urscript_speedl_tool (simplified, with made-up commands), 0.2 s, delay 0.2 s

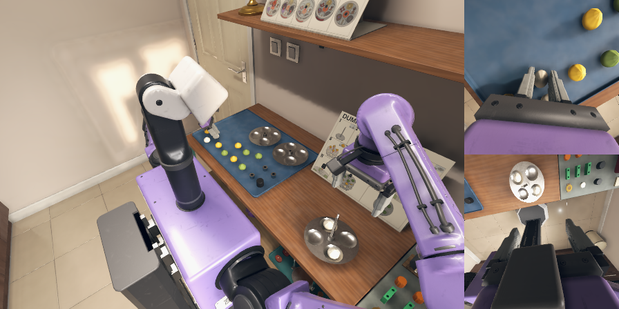R 239 465 359, 0 100 0, 55 0 -84, 94. L -175 828 1134, 42 91 -4, -10 0 -100, 30. Base. Camera 863, -7 66 75, 99 10 0

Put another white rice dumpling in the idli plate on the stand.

right: speedl(in_tool([0.000, 0.000, 0.000, 0.00, 0.00, 0.00]), a=5)
right: rq_move(0)
left: speedl(in_tool([0.158, 0.132, -0.024, 0.03, 0.00, -0.06]), a=5)
left: rq_move(179)
set_base([0.000, 0.000, 0.00])
